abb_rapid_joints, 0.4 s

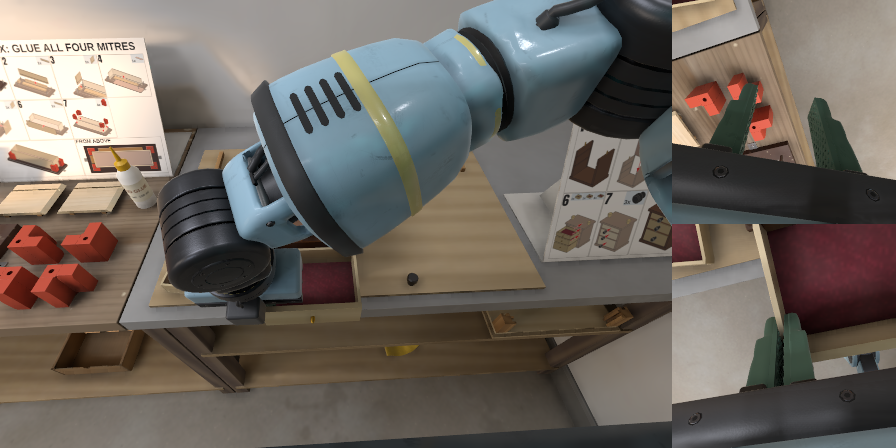R joints 136 -3 -108 107 93 -69 109, 377 81 134, 21 1 -98, 0 -100 -1, 3. L joints 153 78 -105 121 -72 104 105, 373 385 276, 0 0 -100, -87 50 0, 44. Torso joints 415. Base. Head -3 50. Camera 186 -4 518, 64 -3 -77, -5 -100 0
T_ROB_R: MoveAbsJ [136.3,-3.4,-108.4,107.2,92.7,-69.1,108.6], vmax, fine, tool0;
T_ROB_R: g_MoveTo 3.1;
T_ROB_L: MoveAbsJ [152.8,78.1,-104.9,121.5,-72.2,104.5,104.6], vmax, fine, tool0;
T_ROB_L: g_MoveTo 43.6;
Set_torso [415.4];
Set_base [0.0,0.0,0.0];
Set_head [-3.0,50.1];

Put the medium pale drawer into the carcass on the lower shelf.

T_ROB_R: MoveAbsJ [134.2,-6.3,-109.7,102.6,91.4,-68.3,107.5], vmax, fine, tool0;
T_ROB_R: g_MoveTo 0.4;
T_ROB_L: MoveAbsJ [152.9,78.3,-104.8,121.5,-72.1,104.6,104.6], vmax, fine, tool0;
Set_base [-0.1,0.0,0.0];
Set_head [-3.1,50.1];
